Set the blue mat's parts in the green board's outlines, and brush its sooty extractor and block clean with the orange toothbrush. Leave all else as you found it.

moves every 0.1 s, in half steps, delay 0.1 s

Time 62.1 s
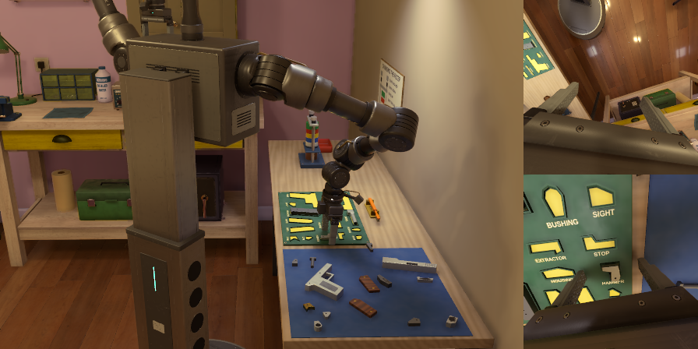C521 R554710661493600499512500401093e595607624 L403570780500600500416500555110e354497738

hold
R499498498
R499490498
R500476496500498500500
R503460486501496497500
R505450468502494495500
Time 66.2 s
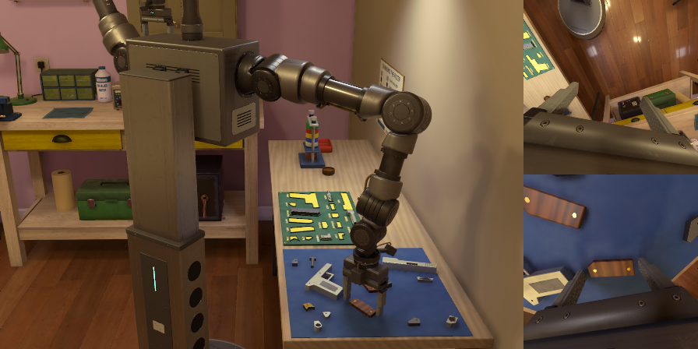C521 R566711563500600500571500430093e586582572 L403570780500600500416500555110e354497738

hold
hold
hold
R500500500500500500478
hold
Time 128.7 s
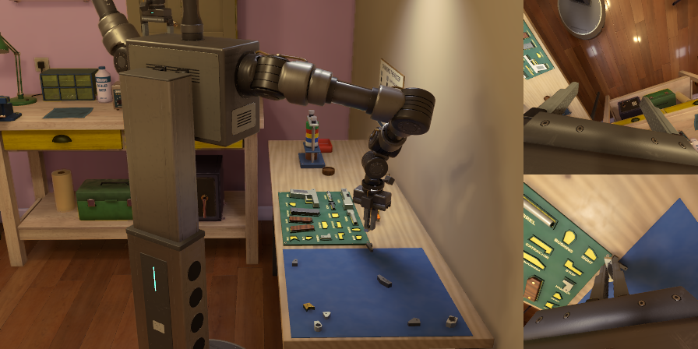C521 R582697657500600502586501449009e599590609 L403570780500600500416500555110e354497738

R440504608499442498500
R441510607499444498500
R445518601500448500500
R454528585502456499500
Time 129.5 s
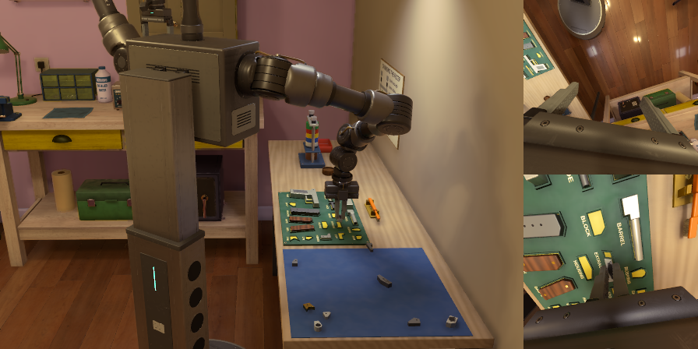C521 R566706686500600502600500500009e595602643 L403570780500600500416500555110e354498738

R497512499
hold
R500500500
hold
hold
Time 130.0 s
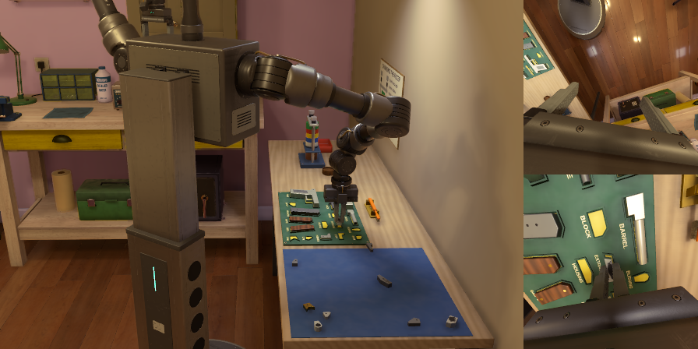C521 R566708686500600502600500501009e594603643 L403570780500600500416500555110e354498738

R502502499500498500500
R502506499
R502510499
R500510500
R500508500
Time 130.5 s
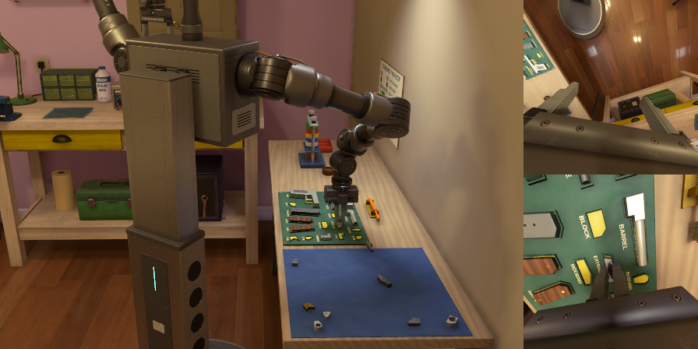C521 R566709686500600502600500502009e594604643 L403570780500600500416500555110e354498738

R500506500
hold
hold
R500502500500500500527
hold
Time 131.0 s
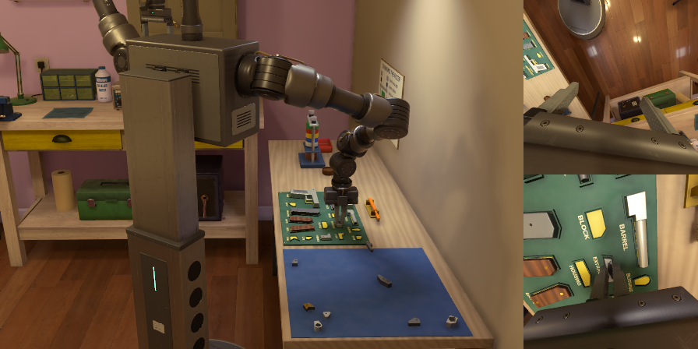C521 R566710686500600502600500502009e594604643 L403570780500600500416500555110e354498738

hold
hold
hold
hold
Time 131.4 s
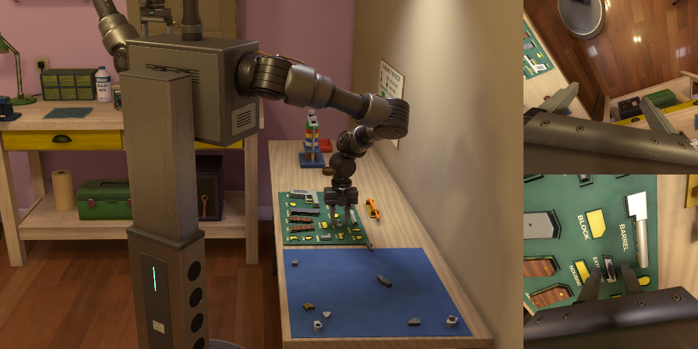C521 R566710686500600502600500502036e594604643 L403570780500600500416500555110e354498738

hold
hold
R499498498
R499488498
R500474496
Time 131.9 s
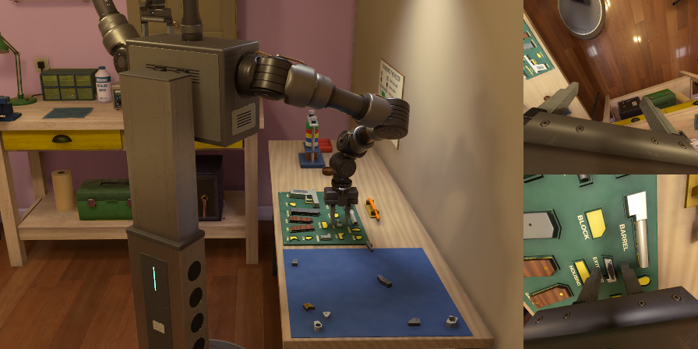C521 R566710686500600502600500502036e594604643 L403570780500600500416500555110e354498738

R504456483500506500500
R509446462498512501500
R515448429497522499500
R519460402496530500500
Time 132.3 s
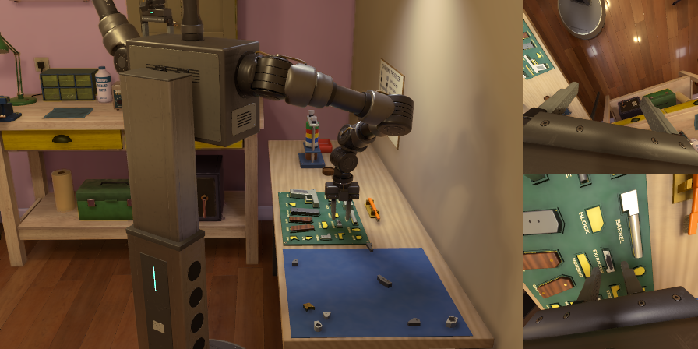C521 R568701680500600501600500495036e597598636 L403570780500600500416500555110e354498738

R524476381498538501500
R525488378498540501500
R526496376500540500500
R524498376500540500500
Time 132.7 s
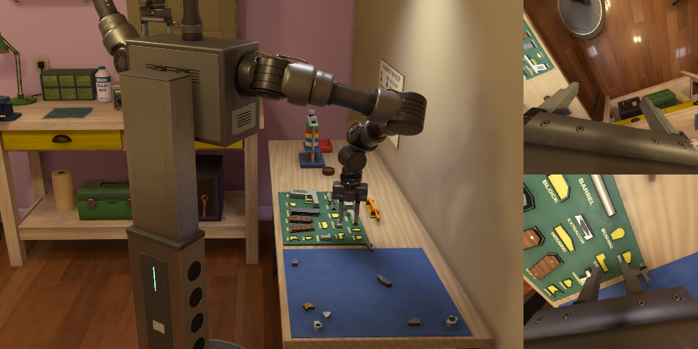C521 R572697660500600500596500473036e599593613 L403570780500600500416500555110e354498738

R526500376500540500500
R524500376500538500500
R525500374500538500500
R524498376500538500500
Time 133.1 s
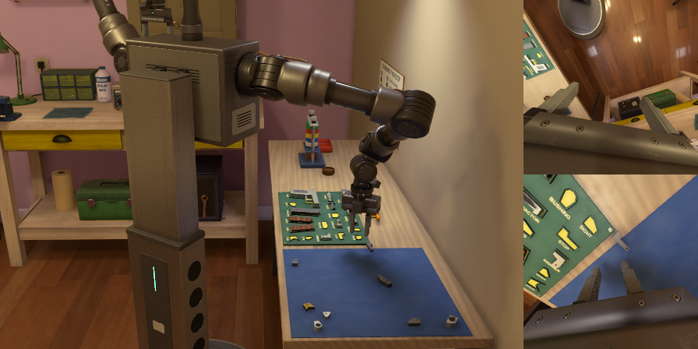C521 R577697636500600500586500449036e595586590 L403570780500600500416500555110e354498738

R527498378500540500500
R526500376500540500500
R526500376500540500500
R524500376500540500500
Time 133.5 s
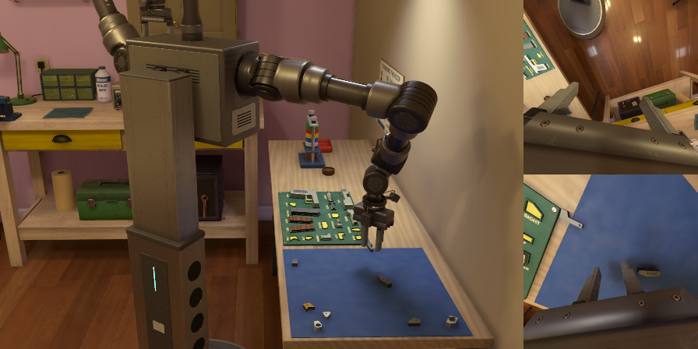C521 R582697613500600500570500429036e588576575 L403570780500600500416500555110e354498738

R524500376500540500500
R524500376500538500500e470464456 Le500498500
R526500376500538500500
R527498378500540500500
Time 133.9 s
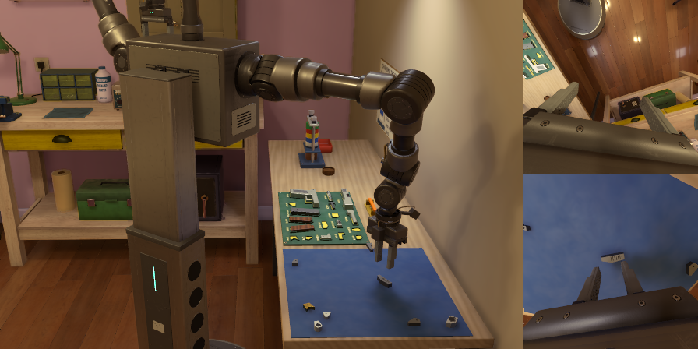C521 R587697589500600500549500413036e582568566 L403570780500600500416500555110e354497738

R524500376500540500500
R524502376500540500500
R525508378500538500500e505502507
R523512385500536500500e517518521
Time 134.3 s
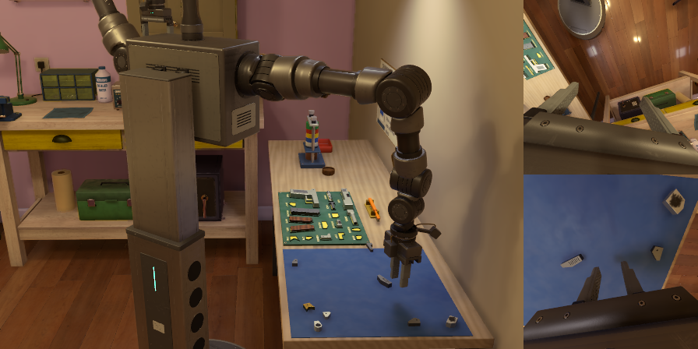C521 R593698563500600500522500402036e581566564 L403570780500600500416500555110e354497738

R521522401500530500500e525534531
R517530422499524498500e525552531
R510536455499516498500
R504536477
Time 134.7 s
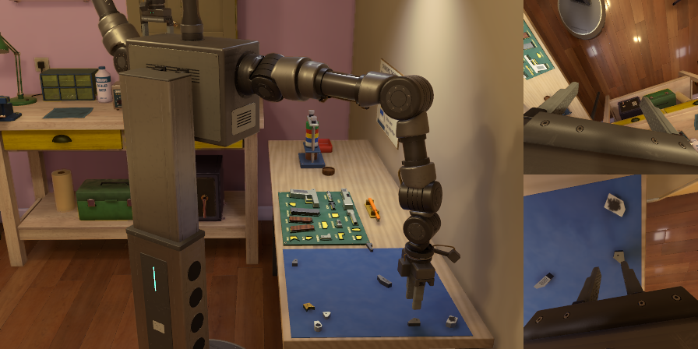C521 R596702549500600500506500400036e585574570 L403570780500600500416500555110e354497738

R502524493
R499512498
hold
R500500500
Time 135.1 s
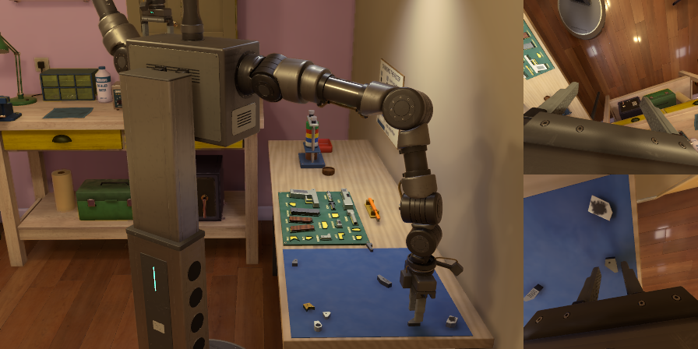C521 R596706547500600500504500400036e586579571 L403570780500600500416500555110e354497738

hold
hold
R500506500
R500514500
R500522500
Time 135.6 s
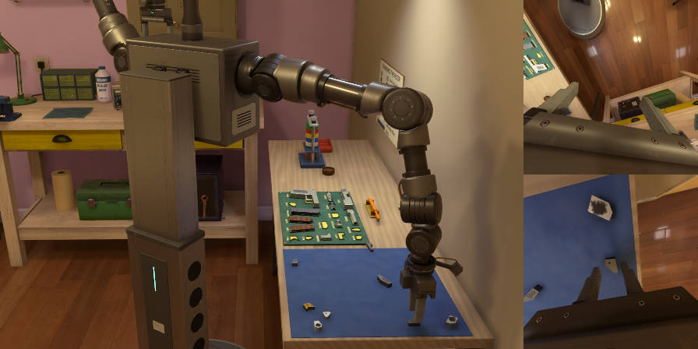C521 R596707547500600500504500400036e586580572 L403570780500600500416500555110e354497738

R500526500500502500500
R500522500
R500514500
R503504501500500500500
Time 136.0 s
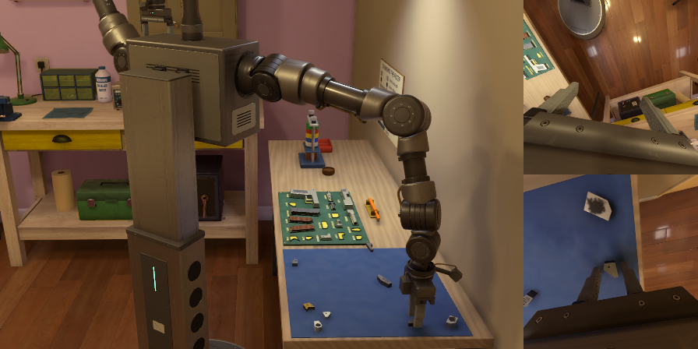C521 R596711547500600500503500400036e586585574 L403570780500600500416500555110e354497738

R500500500
hold
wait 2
R500500500500500500478
hold
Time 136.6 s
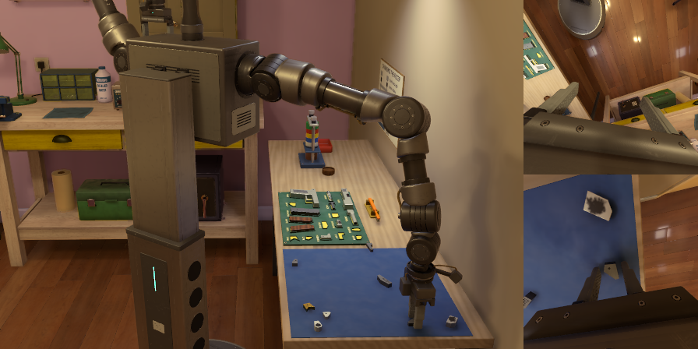C521 R596711547500600500503500400036e586585574 L403570780500600500416500555110e354497738

hold
hold
hold
hold
R500500500500500500492
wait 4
R500498500
R498492501
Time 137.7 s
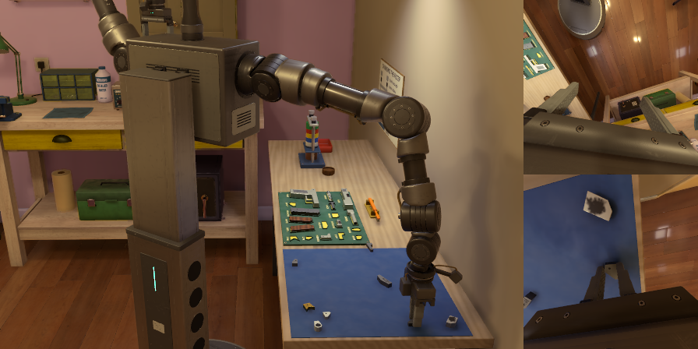C521 R596711547500600500503500400021e586585574 L403570780500600500416500555110e354497738

R498482501
R497466508500498500500
R494448522500494500500
R484442545500490500500e490418476 Le500500500
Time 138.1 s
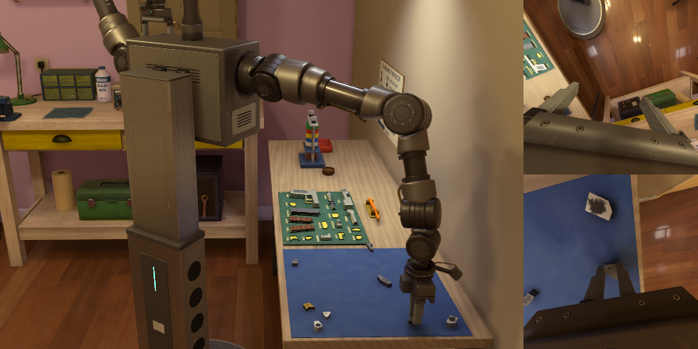C521 R596707548500600500504500400021e586578571 L403570780500600500416500555110e354497738

R474446575500484500500
R463460596501478502500
R461476612501474502500
R460490615501474502500
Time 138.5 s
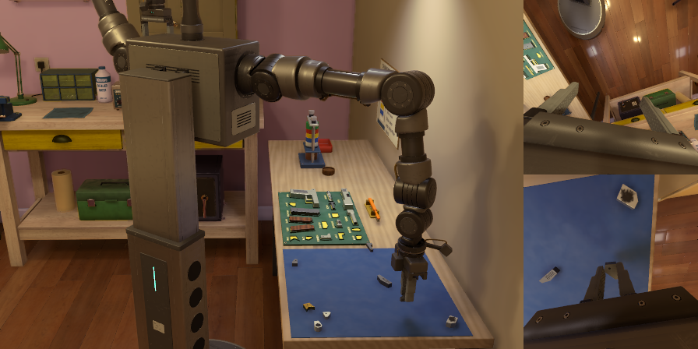C521 R591698562500600500515500401021e584565568 L403570780500600500416500555110e354497738

R460496615500474500500
R458498616500474500500
R456500616500474500500
R457500618501474502500
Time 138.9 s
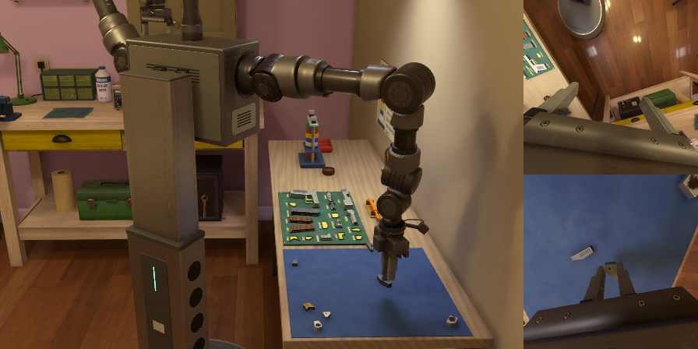C521 R583697584500600500532500405021e585567570 L403570780500600500416500555110e354497738

R457500618501474502500
R458500616500474500500
R458502616500474500500
R458502616500474500500
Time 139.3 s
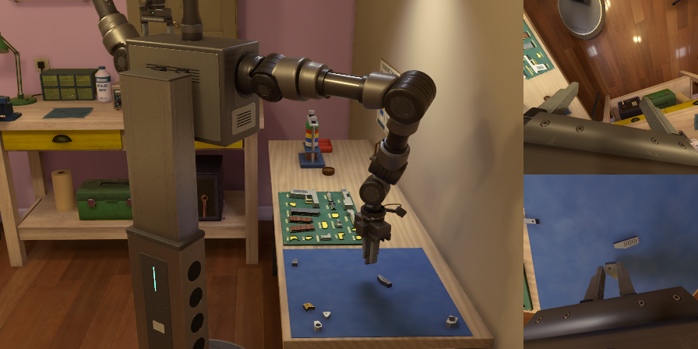C521 R574697606500600500548500412021e588576575 L403570780500600500416500555110e354497738

R458500616500474500500
R458500616500474500500
R458500616500474500500e526578588
R458500618500474500500
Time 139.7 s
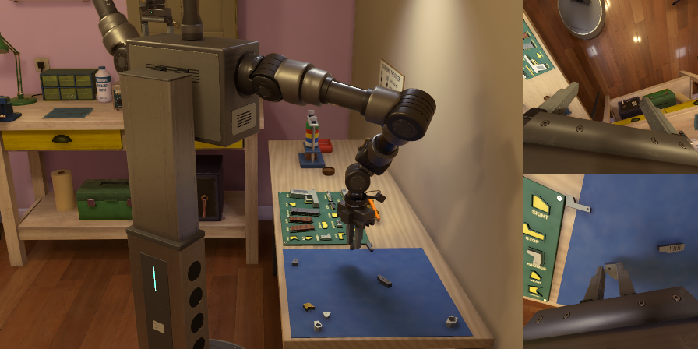C521 R566697628500600500563500422021e592590587 L403570780500600500416500555110e354497738

R460500617500474500500
R458500616498474501500
R458500616500474500500e507558637
R458500616500474500500e500548642
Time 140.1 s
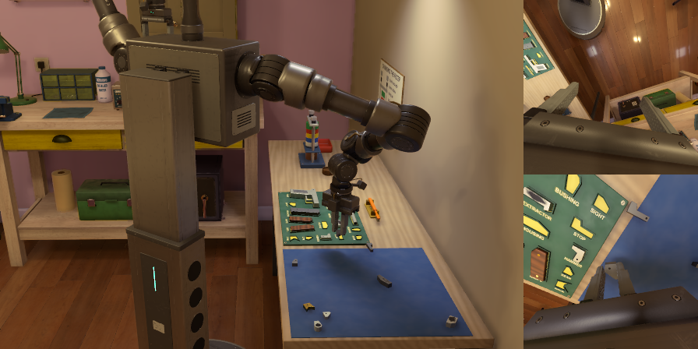C521 R558697650500600500575500434021e595604611 L403570780500600500416500555110e355497737

R457500614500474500500e494530649
R456500616500474500500e490514654
R456500616500474500500e485496657
R458500616500474500500e477490649
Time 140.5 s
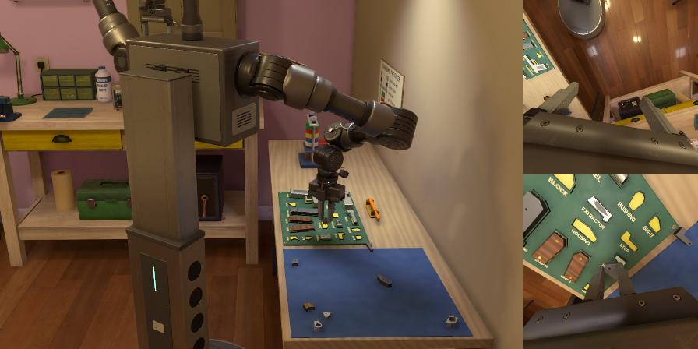C521 R548697675500600500586500450021e593607639 L403570780500600500416500555110e354497738

R457500614500474500500e468482642
R458498616500474500500e461480634
R458498616500472500500e454484622
R458500616500474500500
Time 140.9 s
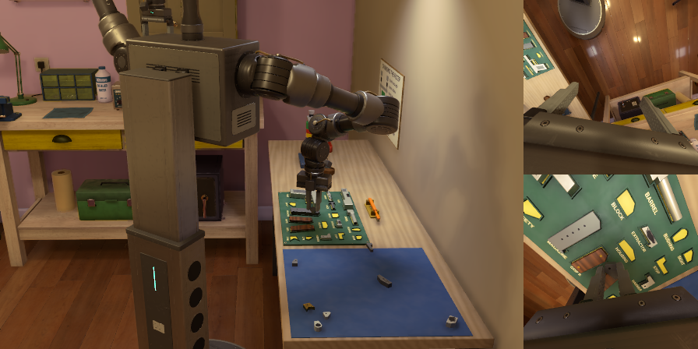C521 R540697696500600500594500465021e586604665 L403570780500600500416500555110e354497738

R457502614500474500500
R459506613500474500500
R460512611502474499500
R464522598502478499500
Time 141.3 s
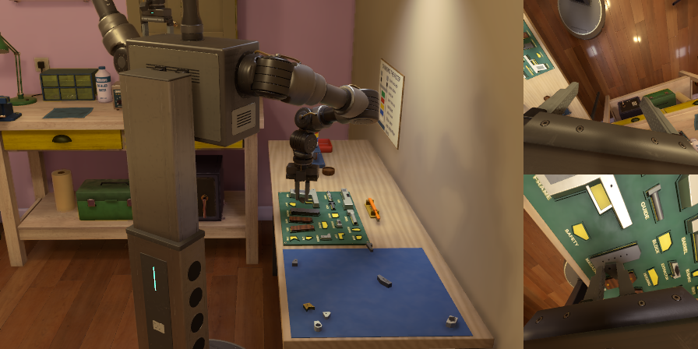C521 R533698715500600499598500480021e574604683 L403570780500600500416500555110e354497738

R471534578503482501500
R481540550501488502500
R491540527
R497530510
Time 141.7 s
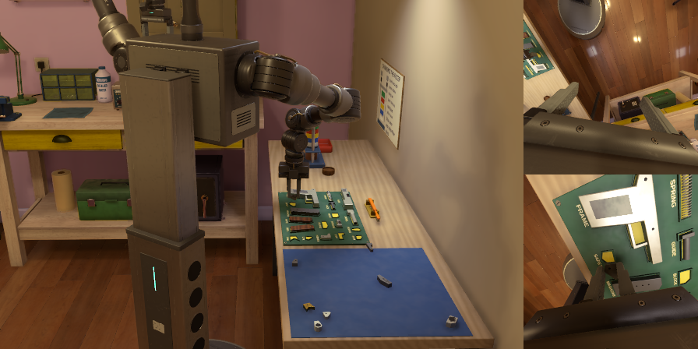C521 R528705729500600499600500491021e564607690 L403570780500600500416500555110e354497738

R501518502502500499500
hold
R499502498
hold
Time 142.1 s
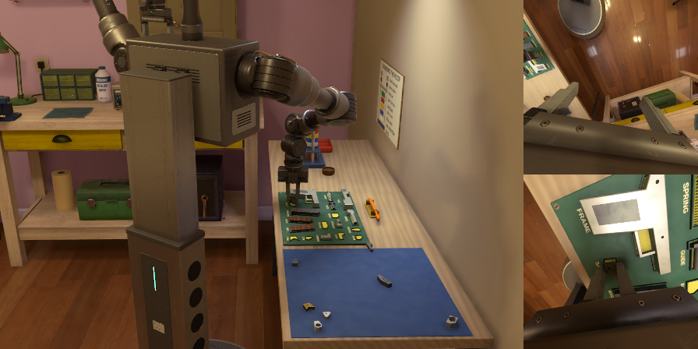C521 R528708730500600500600500491021e563609690 L403570780500600500416500555110e354497738

hold
hold
R500502500
R500506500
R500510500500498500500
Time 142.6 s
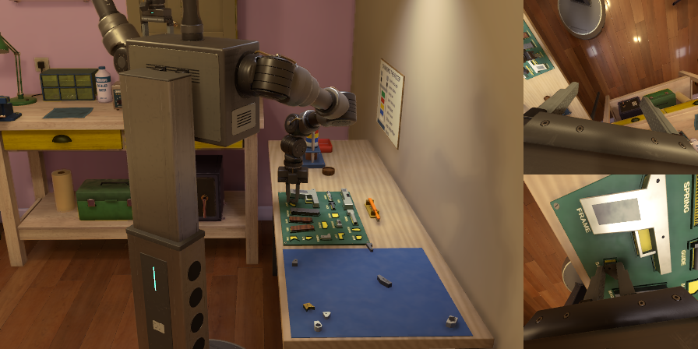C521 R528708730500600500600500491021e563609690 L403570780500600500416500555110e354497738

R500510500
R500508500
hold
hold
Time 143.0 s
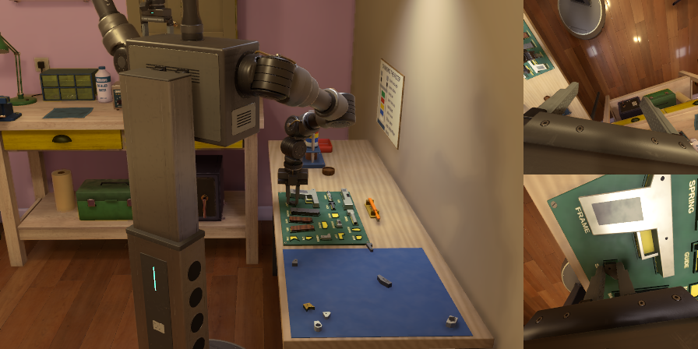C521 R528710730500600500600500492021e563610690 L403570780500600500416500555110e354497738

R500502500500500500510
R500502500500500500508
hold
hold
R502500499
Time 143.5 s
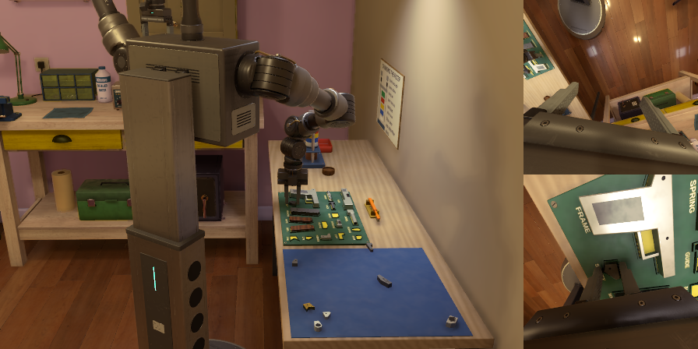C521 R528710730500600500600500492029e562610690 L403570780500600500416500555110e354497738

hold
R502498499
R502490499
R501478497
R499460486
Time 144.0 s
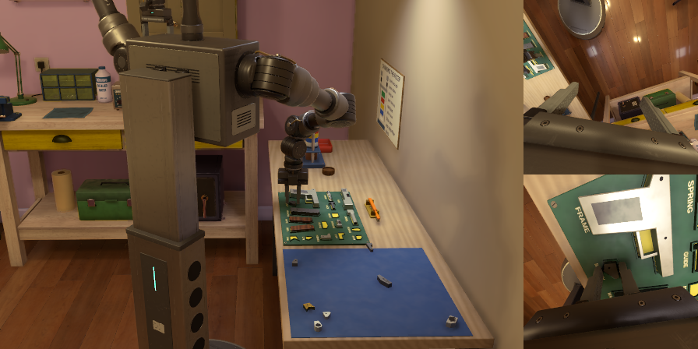C521 R528708730500600500600500492029e563609690 L403570780500600500416500555110e354497738

R498448467
R498450434
R496460409
R494474388
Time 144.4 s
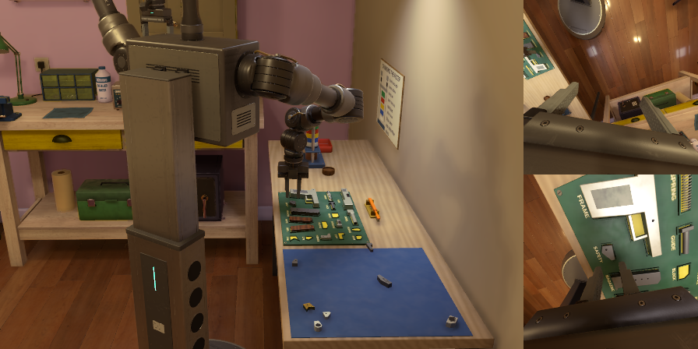C521 R527699719500600501600500492029e571605685 L403570780500600500416500555110e354497738

R495484384e543486457
R495494379e537482464
R493498380
R493500378498498501500
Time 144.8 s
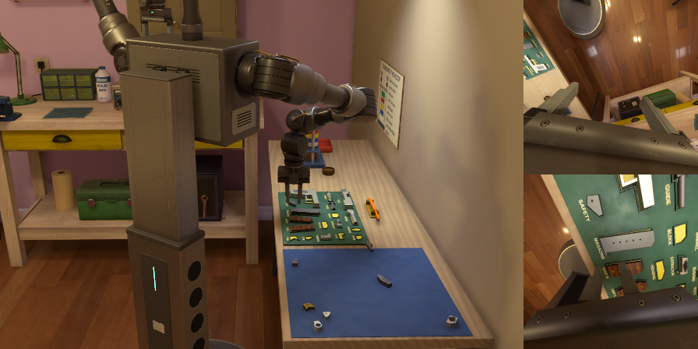C521 R527697697500600501600500492029e579603677 L403570780500600500416500555110e354497738

R493500378
R496500381
R495500379
R495500379
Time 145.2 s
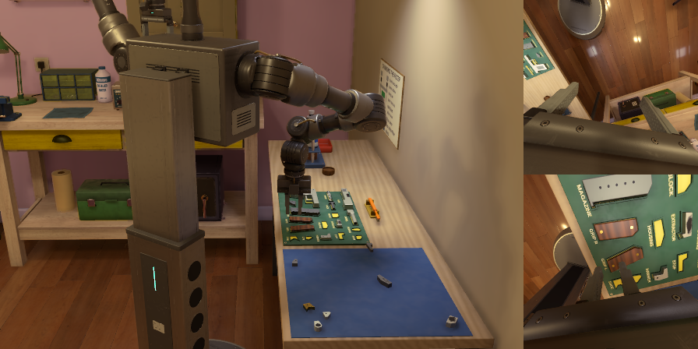C521 R526697674500600500600500493029e583608666 L403570780500600500416500555110e354497738

R493500380
R494500382e510528444
R495502379
R495502379
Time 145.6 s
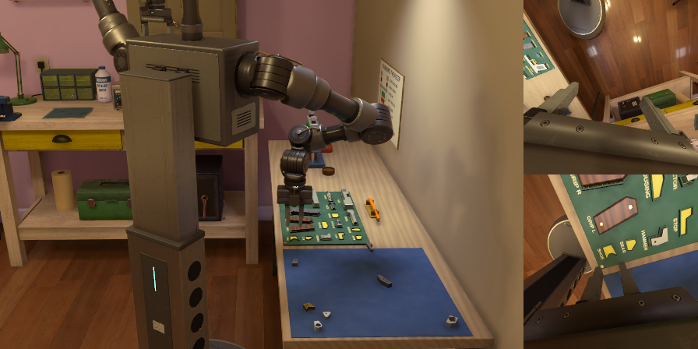C521 R525697652500600500600500493029e586614655 L403570780500600500416500555110e354497738

R494504382
R493506395500498500500
R492512410
R491514424
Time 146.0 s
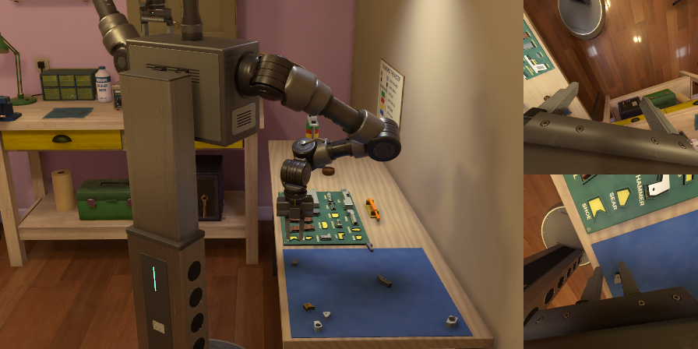C521 R524699632500600500600500494029e588620630 L403570780500600500416500555110e354497738

R496520435500500500500e485474263
R499522449e474456287
R508526465
R507528484
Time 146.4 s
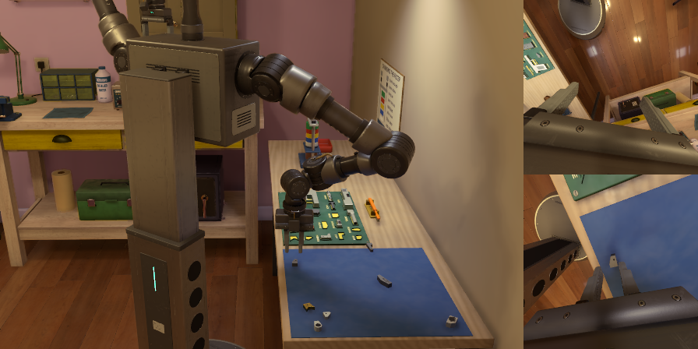C521 R523703620500600499600500494029e585614592 L403569780500600500416500555110e354497738

R504524500
hold
R500504506
hold
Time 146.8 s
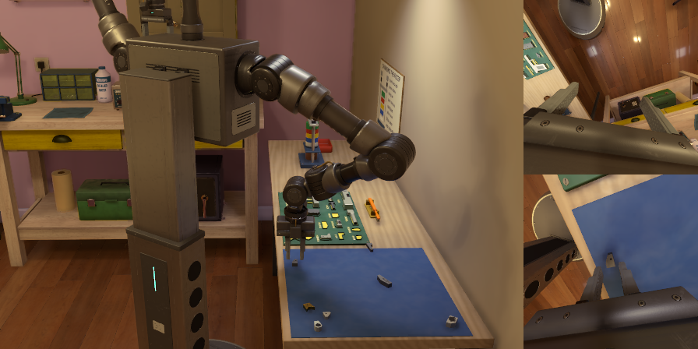C521 R524706620500600500600500494029e583614587 L403570780500600500416500555110e354497738

hold
hold
hold
R499508503500498500500
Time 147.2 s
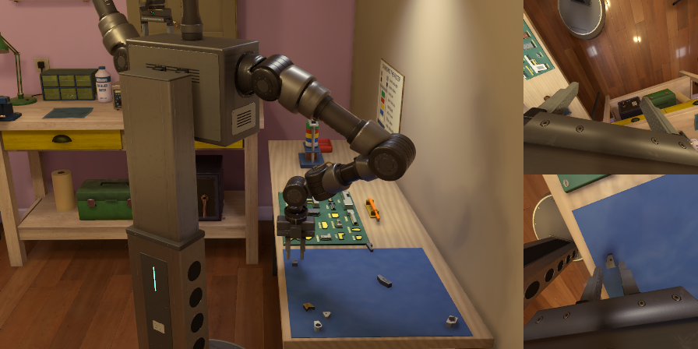C521 R524706620500600500600500494029e583614587 L403570780500600500416500555110e354497738

R498514501
R498524501
R500526500500498500500
R501522502
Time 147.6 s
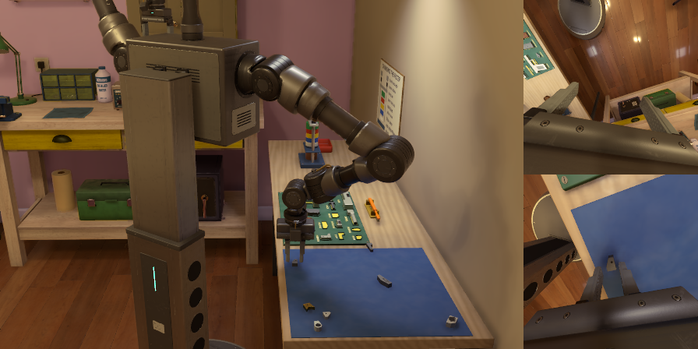C521 R524710620500600500600500495029e581616586 L403570780500600500416500555110e354497738

R500512500
hold
hold
hold
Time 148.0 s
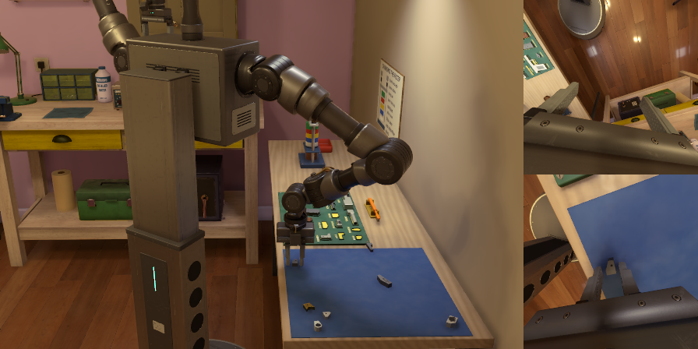C521 R524712620500600500600500495029e581616586 L403570780500600500416500555110e354497738

R500500500500500500479
hold
hold
hold
hold
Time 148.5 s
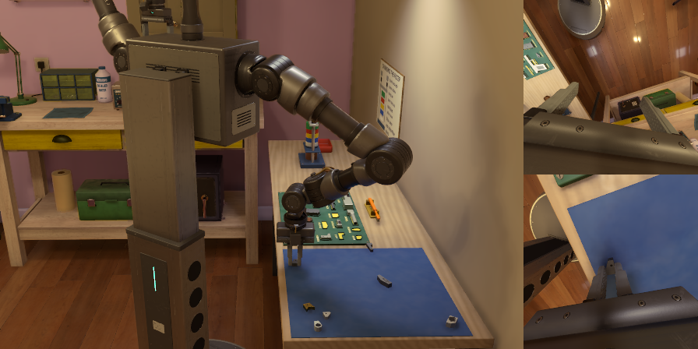C521 R524712620500600500600500495016e581616586 L403570780500600500416500555110e354497738

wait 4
R500498500
R500496500
R500486500
R501476502500504500500
R509462507500514500500
R519452514500530500500
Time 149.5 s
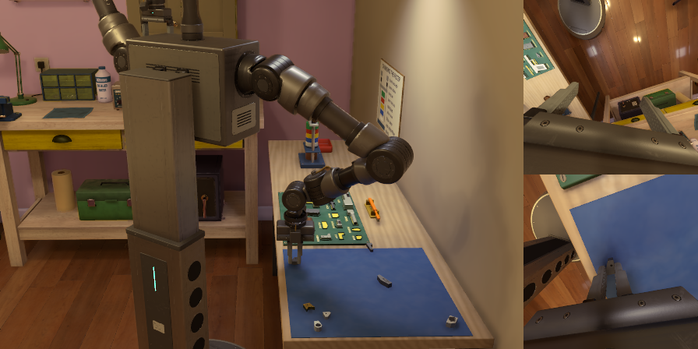C521 R524707620500600500600500492016e582615587 L403570780500600500416500555110e354497738

R530454522500546500500
R539462528497560499500
R544474530497568499500
R547482533497570499500
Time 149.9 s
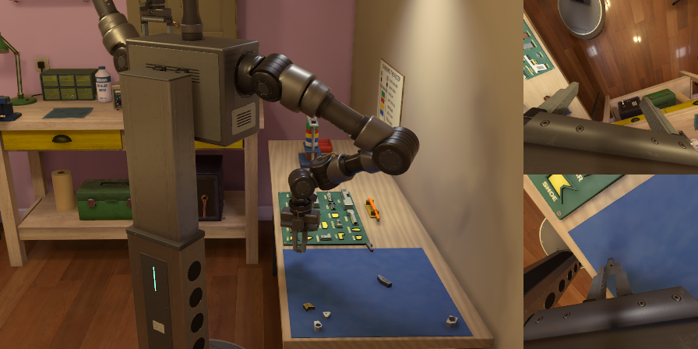C521 R529700625500600501593501463016e589611597 L403570780500600500416500555110e354497738

R547488531498572501500
R547490533500572500500e520470529
R547494531500572500500
R546496534499570498500
